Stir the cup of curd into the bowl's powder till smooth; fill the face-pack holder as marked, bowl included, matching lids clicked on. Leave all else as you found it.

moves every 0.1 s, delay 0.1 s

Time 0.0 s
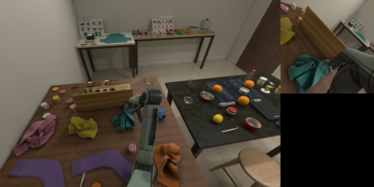C542 R489653373500600500448500586115t519487648i527625649m505626650r484626645e498659293 E468542

hold
E490500
E466499
E433497
E403496
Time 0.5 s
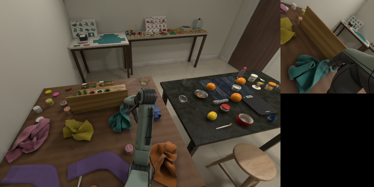C541 R477653372500600500441500581115t519487648i527625649m505626650r484626645e493659293 E464542

E384495
E381495
E394495
E424497
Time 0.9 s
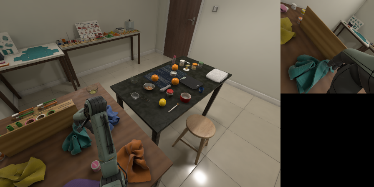C540 R413653347500600500410500544115t519487648i527625649m505626650r484626645e464660285 E436540

hold
hold
hold
hold
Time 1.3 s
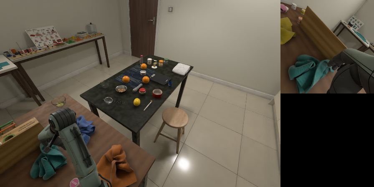C540 R392654329500600500403500525115t519487648i527625649m505626650r484626645e454660278 E424540

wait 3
E505500
E521503
E548506
E578511
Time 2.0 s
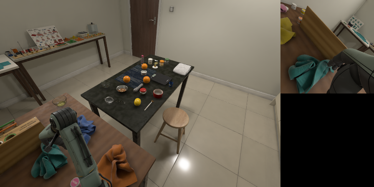C540 R394653331500600500404500528115t519487648i527625649m505626650r484626645e455660279 E426540

E607514
E631517
E648520
E657521
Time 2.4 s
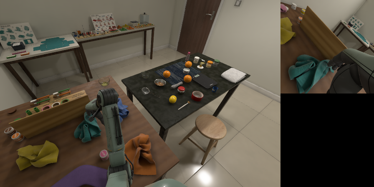C543 R443652364500600500423500564115t519487648i527625649m505626650r484626645e478659291 E450543

E657521
E649520
E633518
E610515
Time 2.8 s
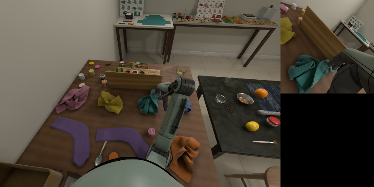C548 R539651368500600500482500598115t519487648i527625649m505626650r484626645e520657289 E489549

E580511
E548506
hold
hold
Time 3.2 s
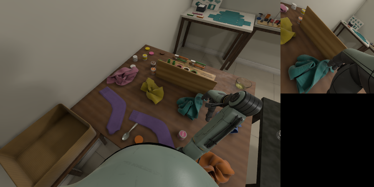C552 R589650340500600500522500598115t519487648i527625649m505626650r484626645e541656275 E512552

hold
hold
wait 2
E498499
E485492
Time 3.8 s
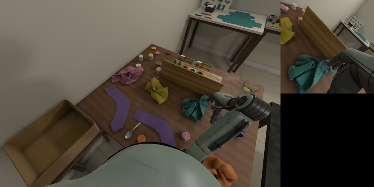C552 R592650337500600500525500597115t519487648i527625649m505626650r484626645e542656274 E514552

E463479
E446469
E447470
hold
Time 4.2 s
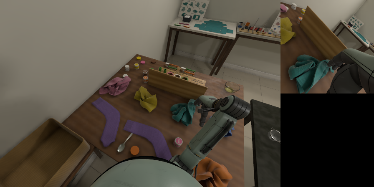C547 R575651350500600500509500600115t519487648i527625649m505626650r484626645e535658280 E505547

hold
hold
hold
hold
hold
